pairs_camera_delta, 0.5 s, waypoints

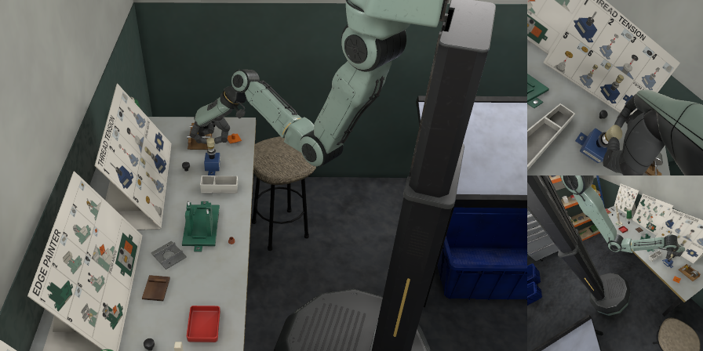R -177 -109 1965, 1 76 65, -100 -1 3, 10, tips 22 35 129, 24 75 130, 8 54 75, -14 51 67. Base. Camera 1313, -1 -75 -66

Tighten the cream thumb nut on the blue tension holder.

position x=+3 y=+1 z=-1 rotation rx=+0.8 ry=+27.2 rz=+24.4 grip=-10 thumb thumb_x=+1 thumb_y=+5 thumb_z=-2 index index_x=+1 index_y=-6 index_z=-2 middle middle_x=+0 middle_y=+0 middle_z=+0 ring ring_x=+0 ring_y=+0 ring_z=+0 | base forward=+0 left=+0 turn_left=+0.0
